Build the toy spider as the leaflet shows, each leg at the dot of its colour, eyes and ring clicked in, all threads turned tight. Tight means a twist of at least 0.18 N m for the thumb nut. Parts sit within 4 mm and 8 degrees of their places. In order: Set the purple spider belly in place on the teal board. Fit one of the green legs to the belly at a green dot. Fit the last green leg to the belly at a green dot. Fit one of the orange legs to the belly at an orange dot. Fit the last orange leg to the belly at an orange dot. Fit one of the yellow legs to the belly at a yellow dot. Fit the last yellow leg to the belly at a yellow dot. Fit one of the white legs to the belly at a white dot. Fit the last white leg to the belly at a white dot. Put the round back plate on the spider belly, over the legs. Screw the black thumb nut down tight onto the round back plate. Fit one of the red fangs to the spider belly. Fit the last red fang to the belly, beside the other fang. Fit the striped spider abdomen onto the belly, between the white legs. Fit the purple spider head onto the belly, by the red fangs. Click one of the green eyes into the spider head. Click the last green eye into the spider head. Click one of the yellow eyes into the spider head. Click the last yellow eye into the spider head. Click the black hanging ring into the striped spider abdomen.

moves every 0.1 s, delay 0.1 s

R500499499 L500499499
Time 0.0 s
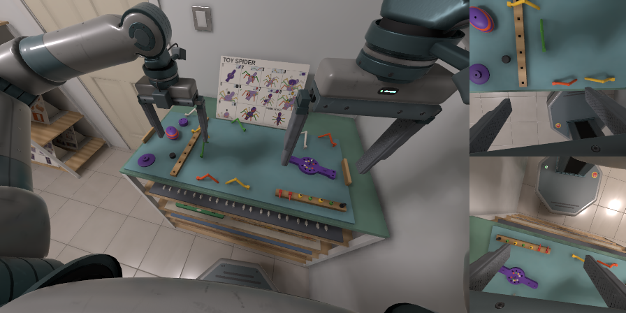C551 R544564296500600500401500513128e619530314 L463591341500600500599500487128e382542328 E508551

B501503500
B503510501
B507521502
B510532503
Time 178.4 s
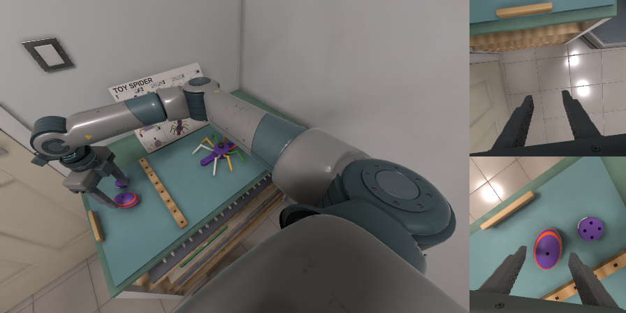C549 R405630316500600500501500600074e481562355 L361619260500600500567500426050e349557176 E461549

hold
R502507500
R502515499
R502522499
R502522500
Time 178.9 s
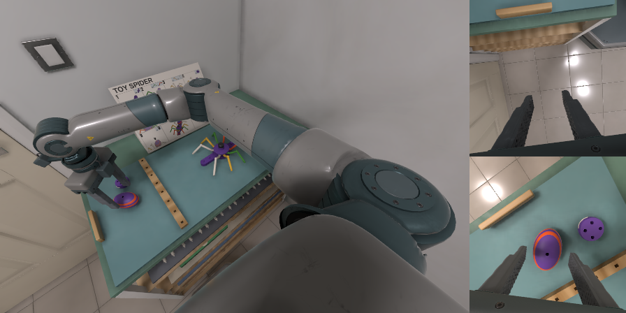C549 R406632316500600500501500600074e482563355 L361619260500600500567500426050e349557176 E461549

R502520500
R502517500
R501512500
R501507500
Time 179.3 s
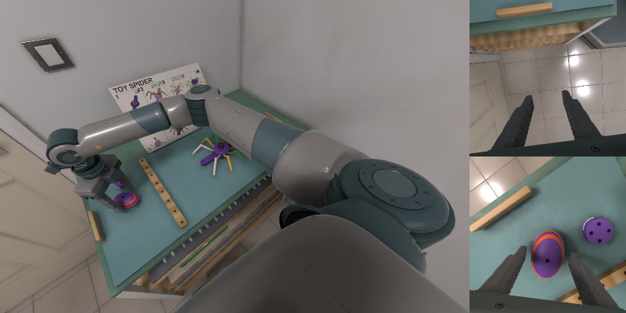C549 R406640316500600500501500600074e482568354 L361619260500600500567500426050e349557176 E461549

hold
hold
hold
R501499499500500500460
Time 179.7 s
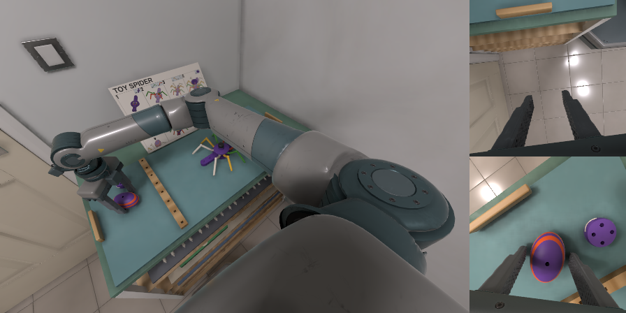C549 R406642316500600500501500600074e482569354 L361619260500600500567500426050e349557176 E461549

R501499500500500500460
R501499500500500500460
R501499500500500500490
R501499500500500500490
R502499500500500500490
hold
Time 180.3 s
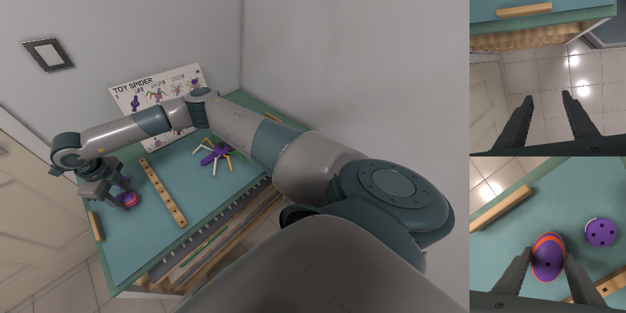C549 R406642316500600500501500600056e482569354 L361619260500600500567500426050e349557176 E461549

hold
R501499499
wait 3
R501489500
R502478500
